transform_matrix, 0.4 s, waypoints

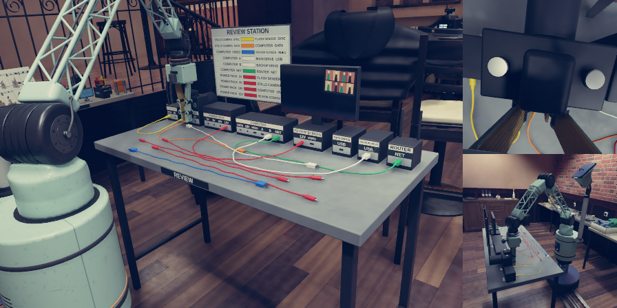R 793 397 44, 0 1 -100, -1 -100 -1, 14. Base. Camera -250 -875 466, 67 65 -36, 67 -74 -8
matrix: 1.000 -0.013 0.001 0.793 -0.013 -1.000 0.006 0.397 0.001 -0.006 -1.000 0.044; gripper: 0.014
base: 0.000 0.000 0.000

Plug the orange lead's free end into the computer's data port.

matrix: 1.000 -0.014 0.003 0.792 -0.014 -1.000 0.000 0.396 0.003 0.000 -1.000 0.050; gripper: 0.028
